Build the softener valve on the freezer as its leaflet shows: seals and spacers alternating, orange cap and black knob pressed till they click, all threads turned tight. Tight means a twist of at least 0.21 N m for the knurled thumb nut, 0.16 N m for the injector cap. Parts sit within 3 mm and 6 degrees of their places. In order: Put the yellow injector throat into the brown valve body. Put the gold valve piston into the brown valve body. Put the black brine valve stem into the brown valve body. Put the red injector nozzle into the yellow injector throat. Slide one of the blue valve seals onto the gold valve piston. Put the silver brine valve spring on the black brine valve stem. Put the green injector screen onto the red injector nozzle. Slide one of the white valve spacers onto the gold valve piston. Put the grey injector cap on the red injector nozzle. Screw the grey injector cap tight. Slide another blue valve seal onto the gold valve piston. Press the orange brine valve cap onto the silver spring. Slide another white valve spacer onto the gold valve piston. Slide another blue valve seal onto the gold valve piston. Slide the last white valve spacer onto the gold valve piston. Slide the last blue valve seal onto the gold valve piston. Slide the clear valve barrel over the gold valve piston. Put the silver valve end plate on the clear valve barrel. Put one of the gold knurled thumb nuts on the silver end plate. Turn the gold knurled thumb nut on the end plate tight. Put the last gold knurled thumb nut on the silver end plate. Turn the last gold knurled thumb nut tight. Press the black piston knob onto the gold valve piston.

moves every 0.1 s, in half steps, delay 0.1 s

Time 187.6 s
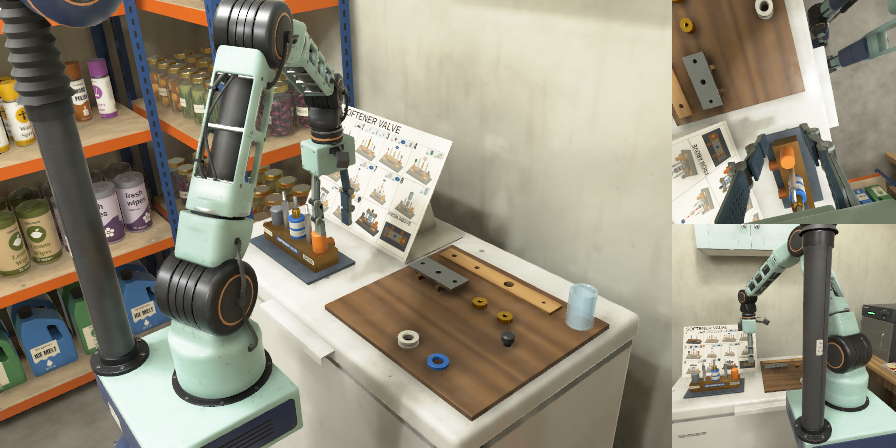C528 R489655546500600500418500442057e467542474

R553532412
R554532411
R554532411
R551532414
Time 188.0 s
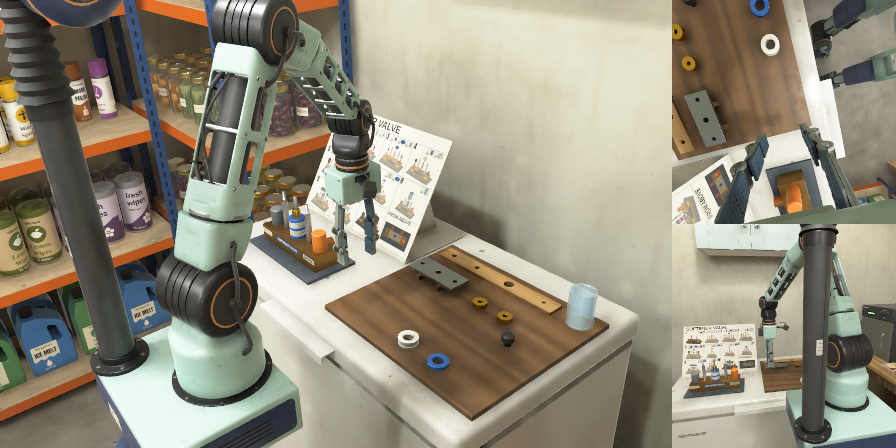C528 R501663527500600500418500442057e470539465

R553532412
R553532412
R551534414
R548534419
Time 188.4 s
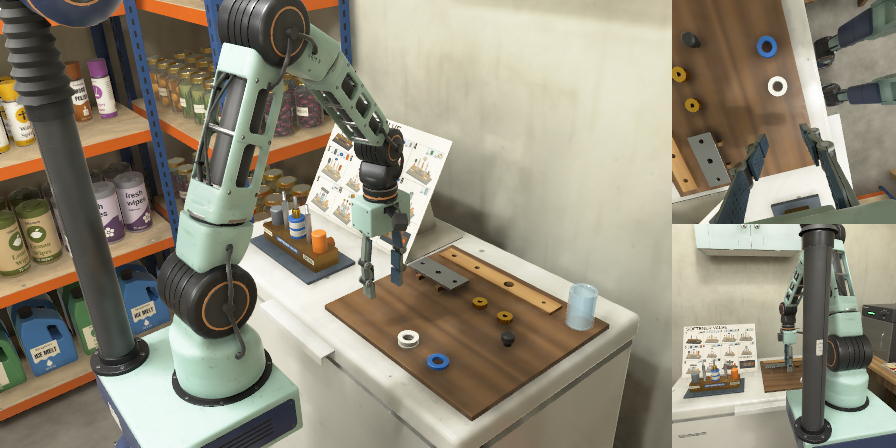C528 R512670507500600500418500442057e473538459

R539532435
R524532456
R513524478
hold
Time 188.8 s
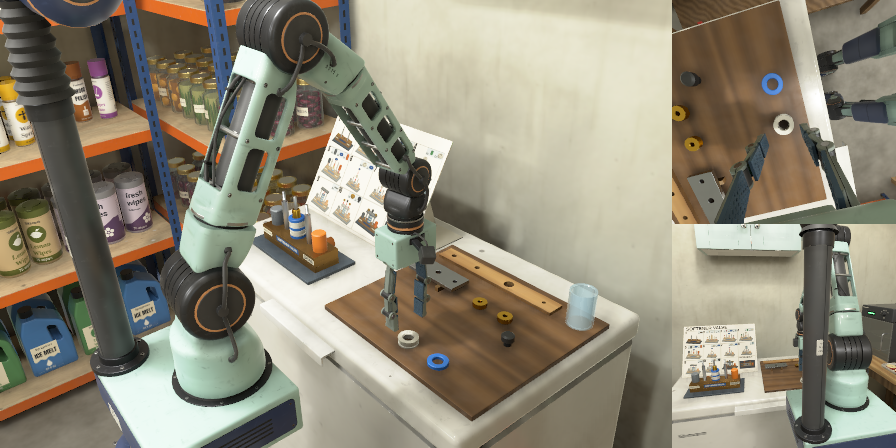C528 R521677493500600500418500442057e479539456

hold
hold
R500500500
hold
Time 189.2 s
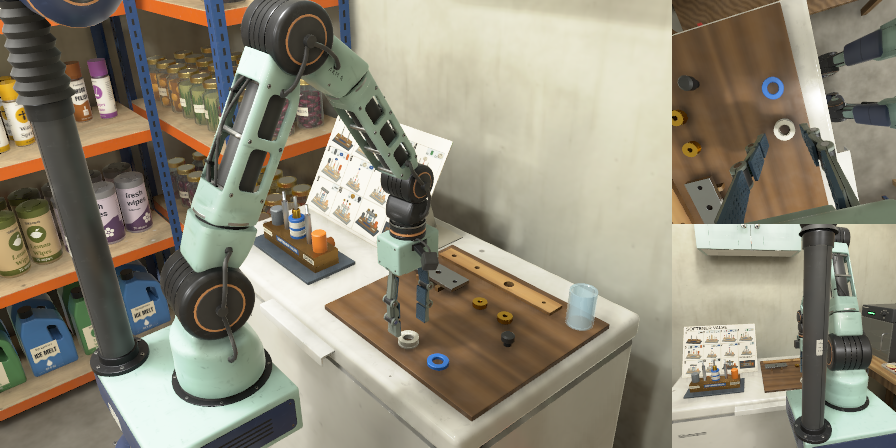C528 R521679492500600500418500442056e480540457

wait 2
R500518500
R498536499e518514520
R498542499e521516522
R499536502e519516518
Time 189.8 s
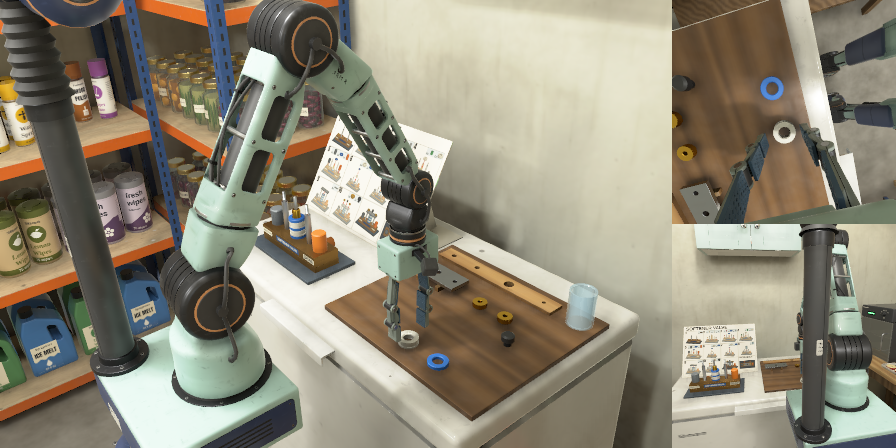C528 R521683491500600500418500443057e482541459

R500520500e512510511
hold
hold
hold
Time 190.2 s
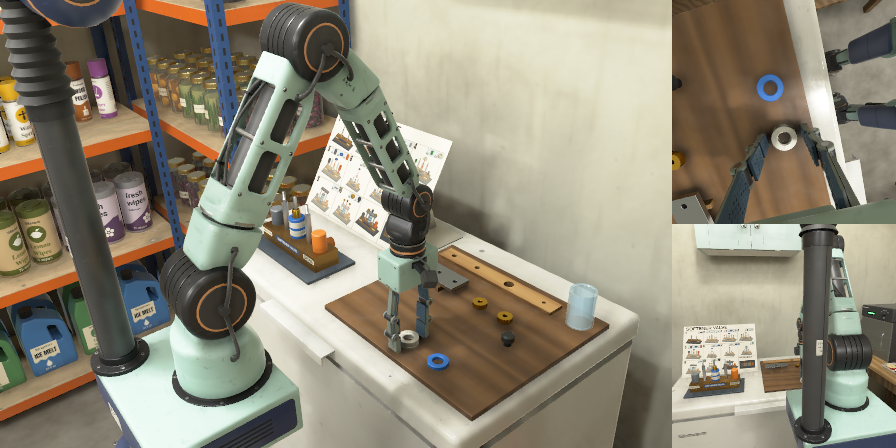C528 R521687491500600500418500442057e485544461

R500500500500500500460
R500500500500500500460
R500500500500500500460
R500500500500500500460
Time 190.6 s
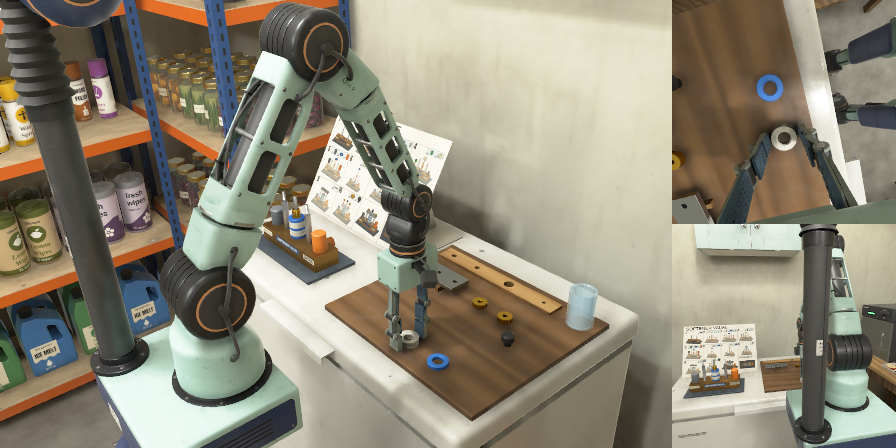C528 R521687491500600500418500442043e485544461

R500500500500500500460
hold
R499496502
R499480502
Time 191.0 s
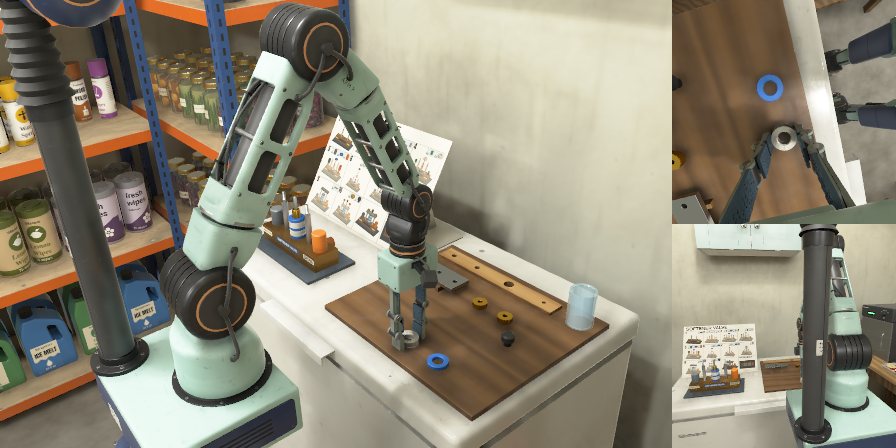C528 R521687491500600500418500442038e485544461

R497460508
R487438522
R475426541
R463434562
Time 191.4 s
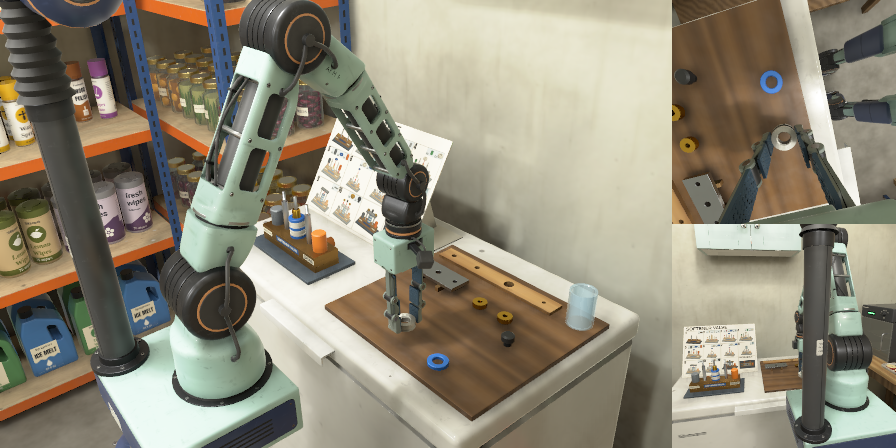C528 R519677495500600500418500443038e479540458

R456450576
R450462587
R446468589
R445472591
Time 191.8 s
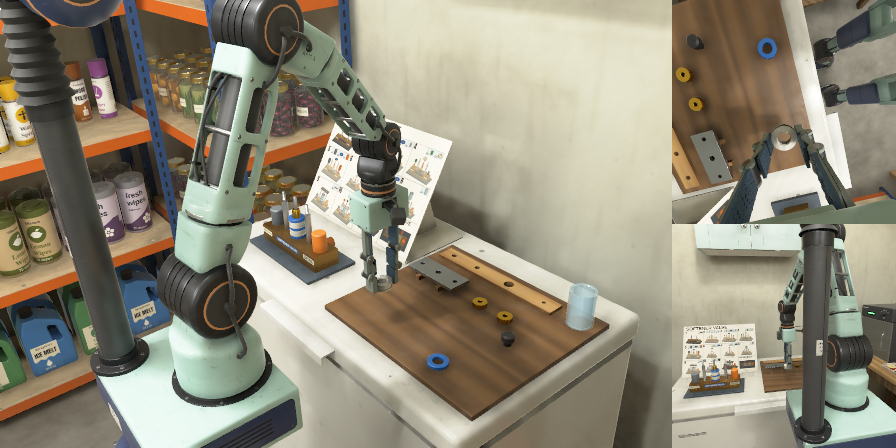C528 R509666512500600499418500442038e471537460

R449472589
R448472591
R446472589
R446470589
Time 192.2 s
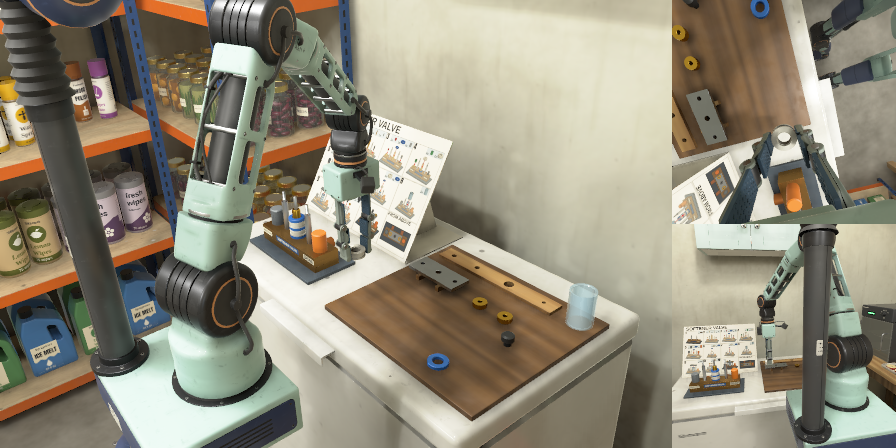C528 R497659532500600499418500443038e468539466

R448470591
R449472589
R449474589
R446472589
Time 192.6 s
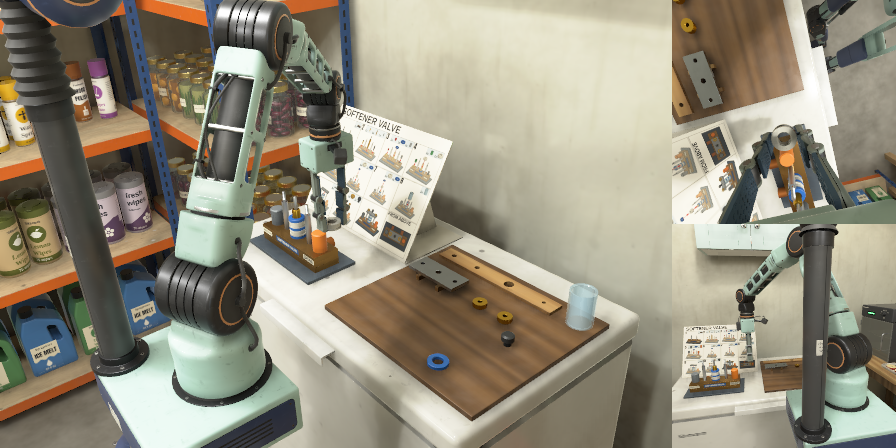C528 R486653552500600499418500443038e467543476

R445470591
R448470591
R448474591
R449484586
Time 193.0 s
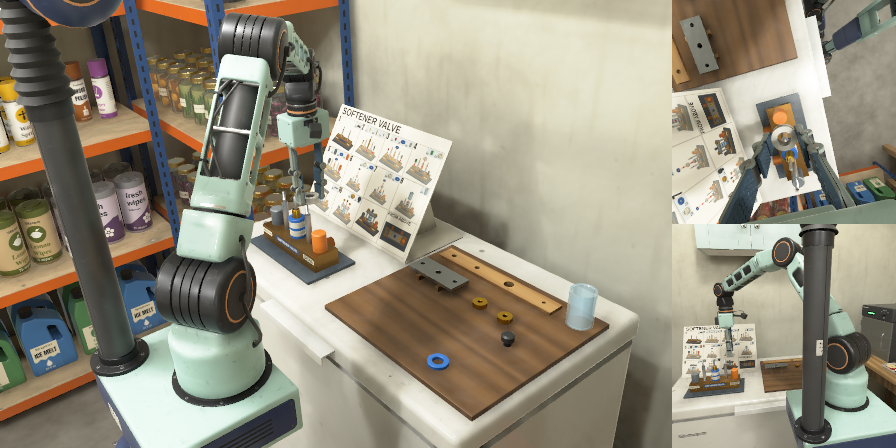C528 R474646572500600499418499443038e465550488

R454498578
R470516552
R487530525
R497522508
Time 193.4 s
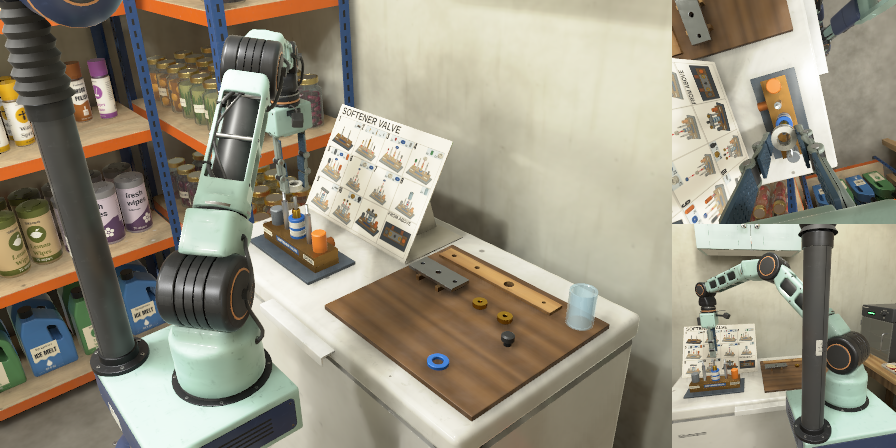C528 R466647587500600499418499442038e462560501

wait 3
R500500500
hold
hold
R500516500
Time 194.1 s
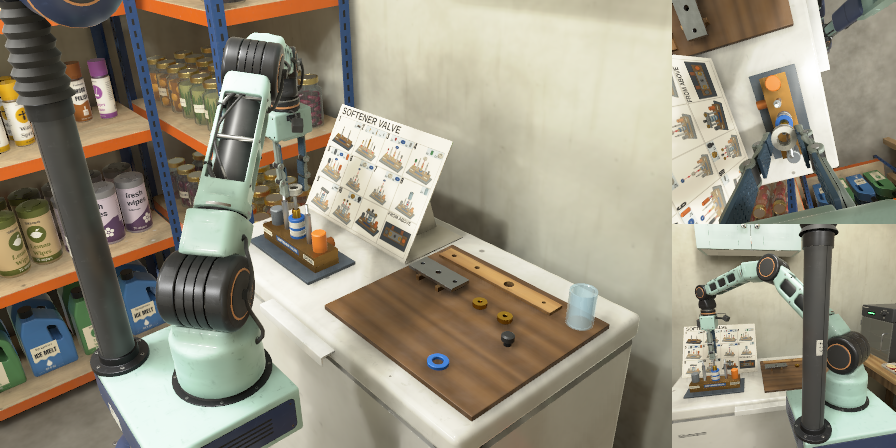C528 R466649587500600500418500442038e462561502

R501534498
R501544498
R500542500
R500532500
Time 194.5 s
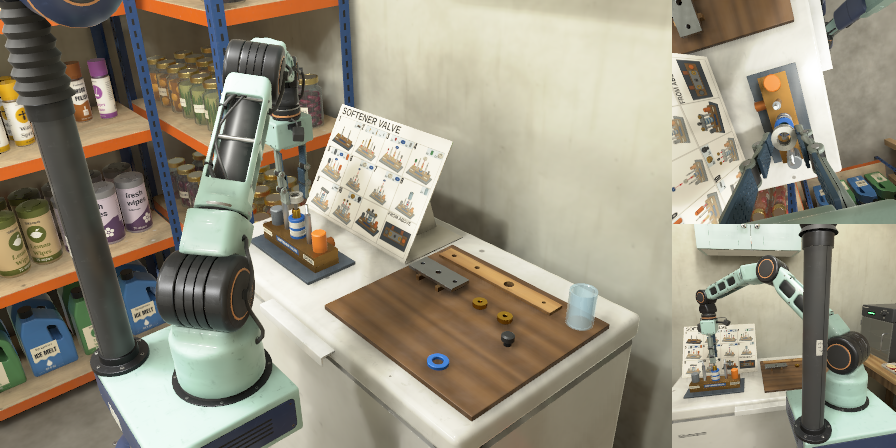C528 R466655587500600500418500442038e462562503

R500520500
R500518500
R500522500
R500522500
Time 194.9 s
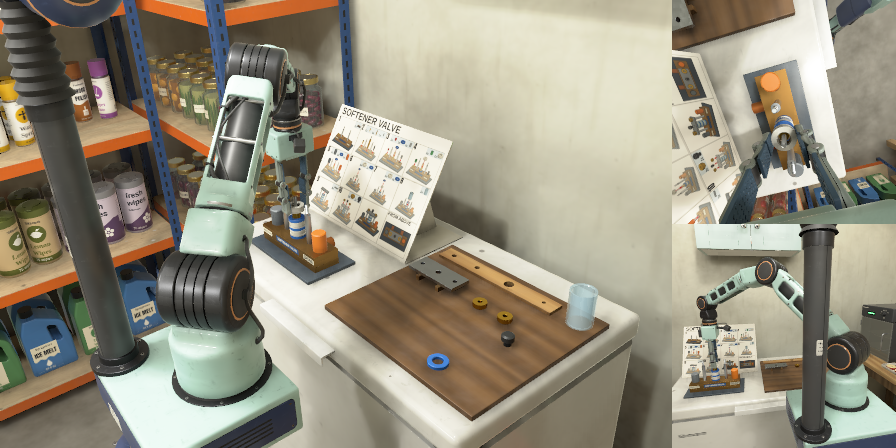C528 R466661587500600500418500442038e462564504

R500518500
hold
R500502500
hold
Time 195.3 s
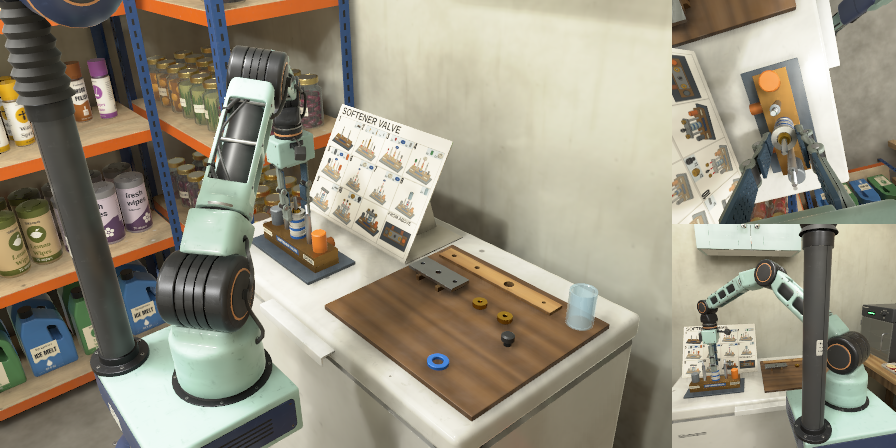C528 R466665587500600500418500442038e463565505

hold
R500500500500500500519
hold
hold
hold
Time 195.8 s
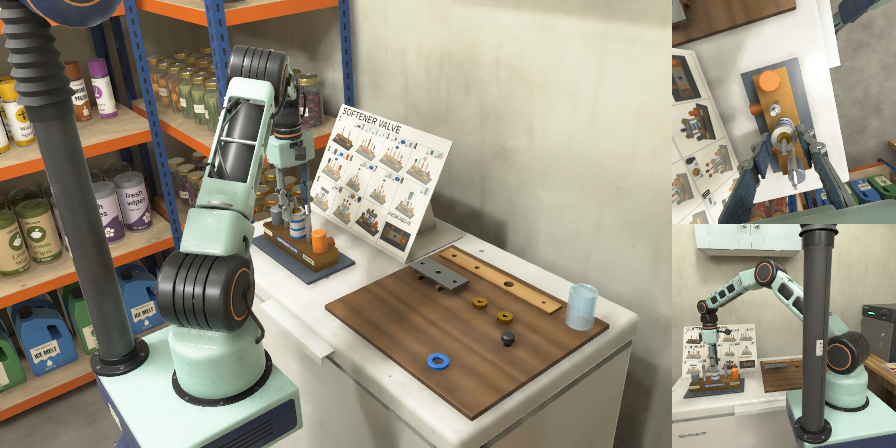C528 R466665587500600500418500442047e463565505

hold
hold
R500490500
R500470500
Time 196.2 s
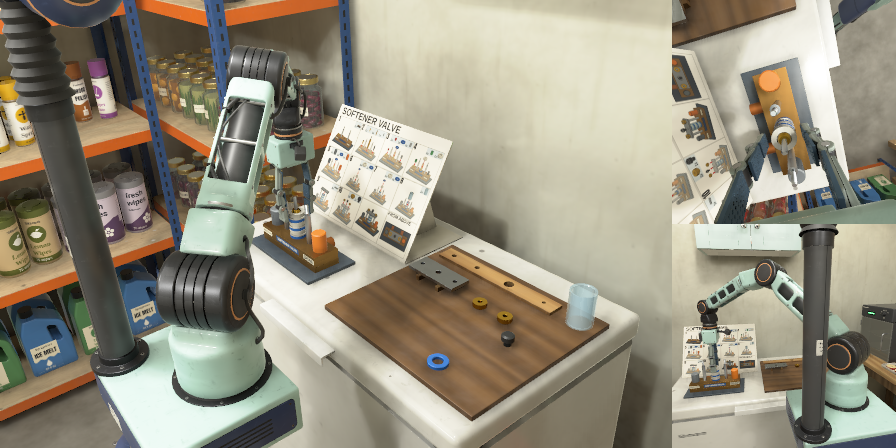C528 R466664587500600500418500442057e463565505

R500442500
R501416498
R512422479
R533450447
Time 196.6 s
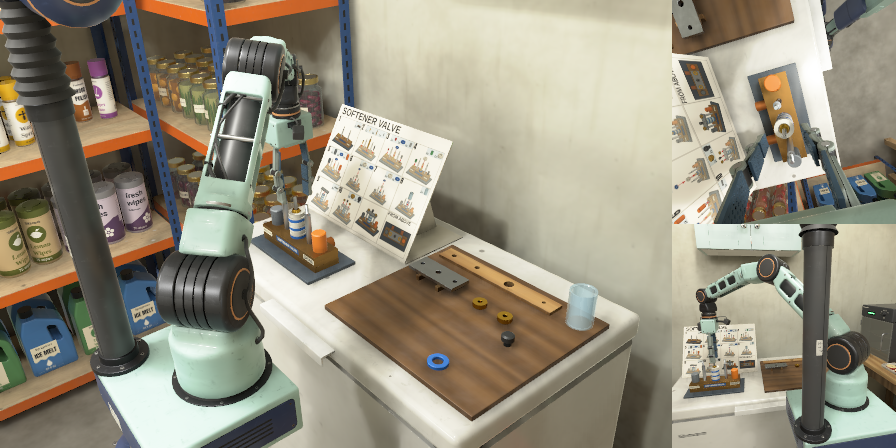C528 R466650587500600500418500442057e462561502

R548484422
R554510413
R554524411
R555528409
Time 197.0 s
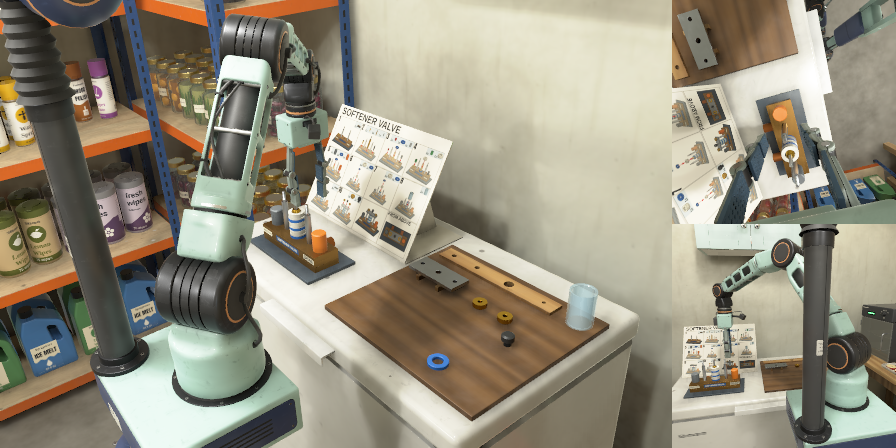C528 R477648569500600501418500442057e465550489

R555526409
R554526411
R555528409
R557528410
